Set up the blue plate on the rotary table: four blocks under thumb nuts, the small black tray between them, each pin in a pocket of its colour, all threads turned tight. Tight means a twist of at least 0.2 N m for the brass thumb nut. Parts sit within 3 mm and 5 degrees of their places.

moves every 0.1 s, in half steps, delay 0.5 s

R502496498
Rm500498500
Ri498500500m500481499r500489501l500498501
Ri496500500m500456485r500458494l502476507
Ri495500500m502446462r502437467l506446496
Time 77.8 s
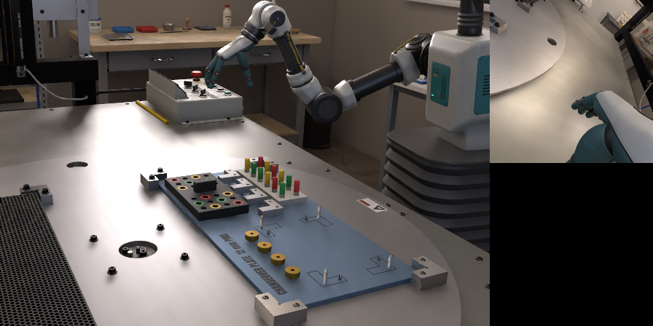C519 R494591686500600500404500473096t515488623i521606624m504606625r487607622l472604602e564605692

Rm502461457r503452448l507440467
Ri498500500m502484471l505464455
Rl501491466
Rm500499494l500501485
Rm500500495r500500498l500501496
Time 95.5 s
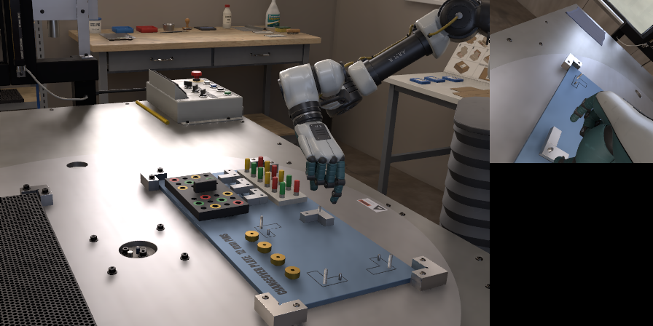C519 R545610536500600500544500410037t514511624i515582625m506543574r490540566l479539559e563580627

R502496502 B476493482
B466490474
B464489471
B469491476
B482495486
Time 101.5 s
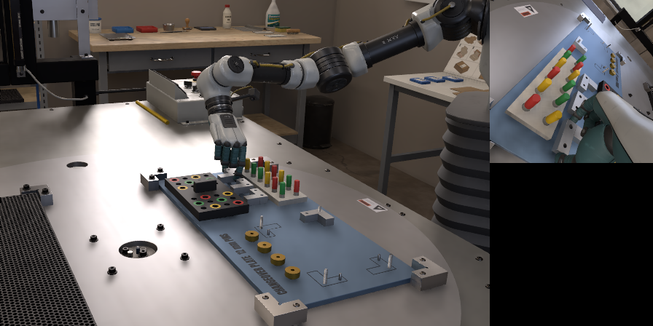C519 R497622592494600497544500410028t515516624i516576625m506543569r490540561l479540555e560569646

R575496397500500500500
R575496397m500501498r500501499l500501499
R573496397
R573496397
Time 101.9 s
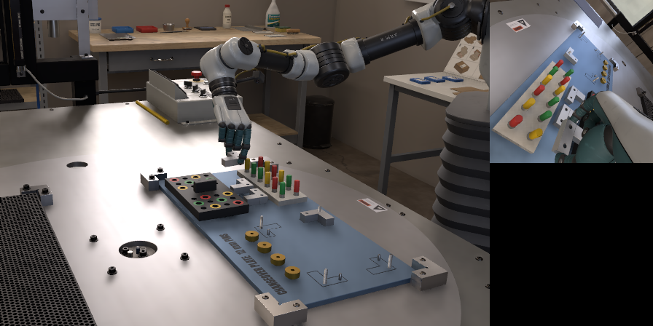C519 R502611586493600497544500410028t515516624i516576625m506543566r490540558l479540553e559568649

R573496399m500501499r499501499
R573496401
R575496399
R573494399
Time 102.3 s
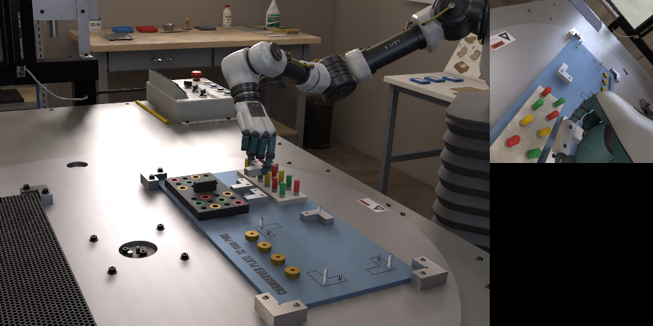C519 R514611568493600497544500410029t515516624i516576625m506544563r490541557l478541552e562575643

R573494399
R573496399
R573496399
R573496401
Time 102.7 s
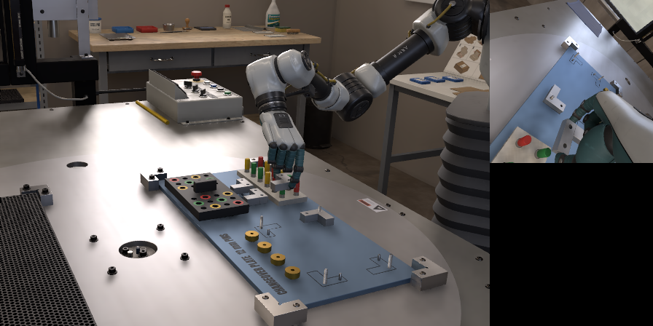C519 R529611546493600497544500410029t515516624i516576625m506545562r490542556l478541551e572585622

R573494401
R573496401
R573496399
R573496401
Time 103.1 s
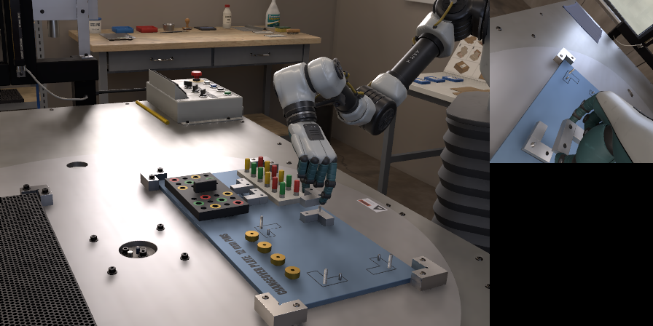C519 R541611529494600497544500410029t515516624i516576625m506545562r490542556l478541551e580587608

R569498407
R556510429t502518497r500501500
R532526459
R513530485
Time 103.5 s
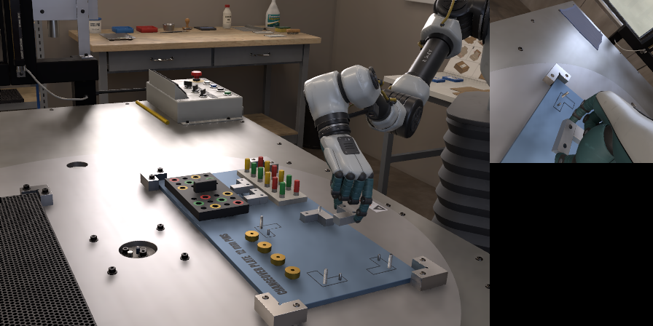C519 R556611507494600497544500410029t515516624i516576625m506545562r490542556l478541551e595582587

R504518498
hold
hold
hold
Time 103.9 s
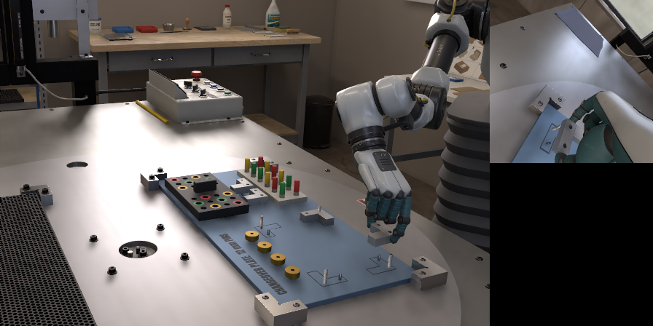C519 R566612493494600498544501410029t515516624i516576625m506545562r490543556l478541551e601576578

hold
R502496502
R502496504
hold
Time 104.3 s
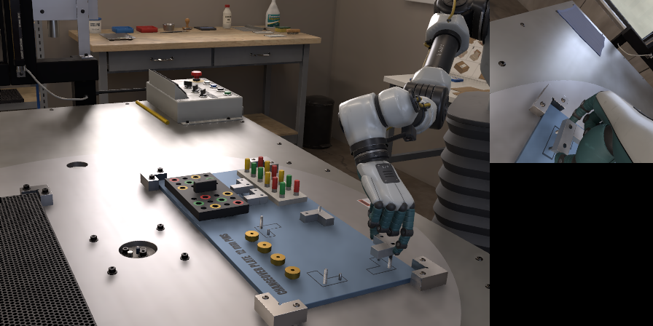C519 R567616492493600497544500410029t515516624i516576625m506545562r490543556l478541551e603575578

hold
hold
hold
R502496500
R502498500500504502500
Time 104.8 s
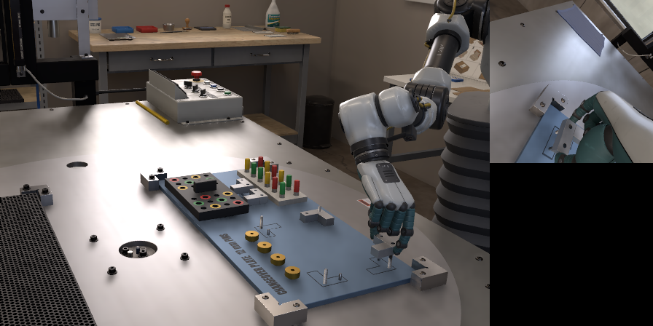C519 R567616492493600497544500410029t515516624i516576625m506545562r490543556l478541551e603575578

R502502500
R504506500
R502506500
R502506500
R502508502
R504508502
R504508502
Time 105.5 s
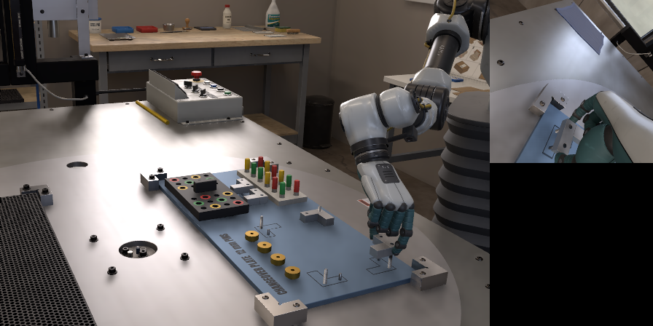C519 R567617492493600497542501409029t515516624i516576625m506545562r490543556l478541551e603576578

R504508502
R504508502
R504508502
R502508502
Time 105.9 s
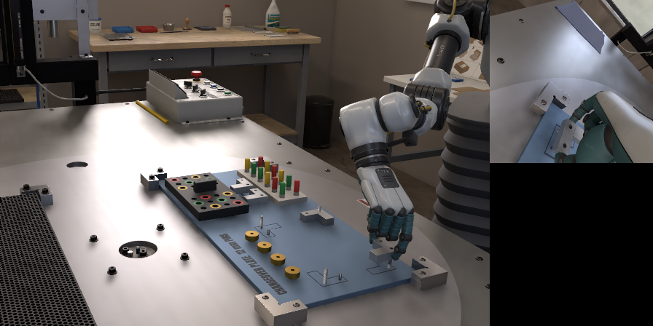C519 R567619492493600497542501409029t515516624i516576625m506545562r490543556l478541551e603576578

R502508502
R502492502
hold
hold
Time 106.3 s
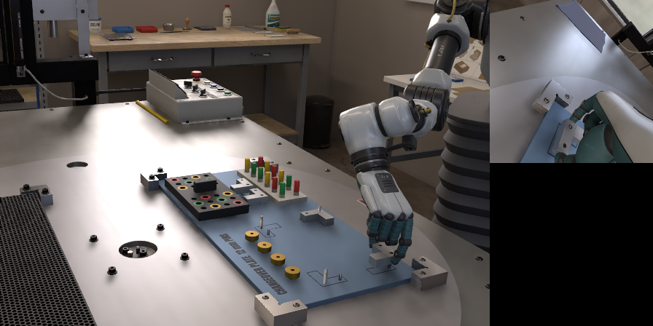C519 R567621492493600497542501409029t515516624i516576625m506545562r490543556l478541551e603577578

R504494502
hold
hold
R504484502
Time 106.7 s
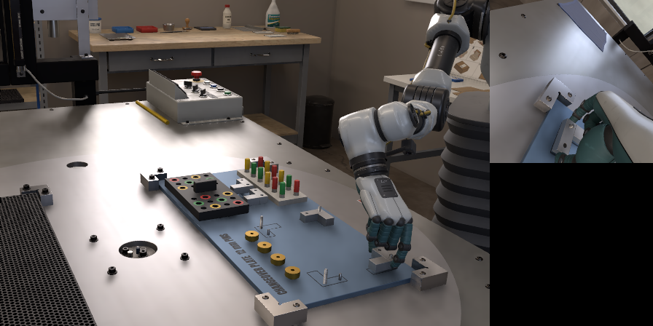C519 R567622492493600497542501409029t515517624i516576625m506545562r490543556l478541551e603577578

R504474502
R502466502
R504470502
R502478502
hold
